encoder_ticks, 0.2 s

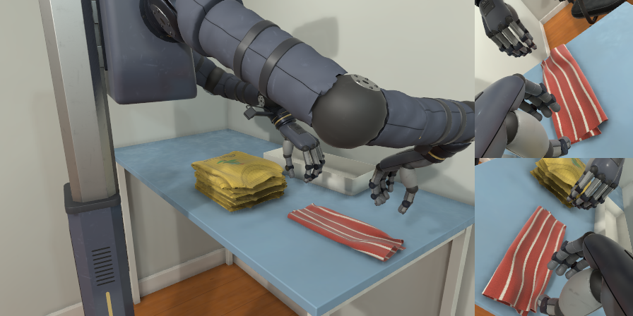R joints 34 56 -42 78 102 -85 -97, 456 -348 106, 0 3 -100, -22 97 3, 36, tips 15 21 124, 21 72 125, 4 72 125, -12 73 121, -28 75 109. L joints 53 18 -89 104 44 -49 15, 386 -113 105, 2 -5 -100, -27 96 -6, 36, tips 15 -21 125, 21 -72 125, 4 -72 125, -13 -73 122, -28 -75 110. Torso joints 805. Base. Camera -138 -859 442, 40 86 -30, 90 -43 -2
2432,2688,1573,2933,3214,1086,945,36,15,21,124,21,72,125,4,72,125,-12,73,121,-28,75,109,2656,2256,1039,3229,2544,1488,2223,36,15,-21,125,21,-72,125,4,-72,125,-13,-73,122,-28,-75,110,805,0,0,2048

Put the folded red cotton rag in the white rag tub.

2385,2752,1576,2976,3256,1129,942,36,15,21,124,21,71,125,4,72,125,-12,74,121,-28,75,109,2657,2229,1030,3221,2547,1485,2214,36,15,-21,125,21,-72,125,4,-72,125,-13,-73,122,-28,-76,110,804,7,0,2070
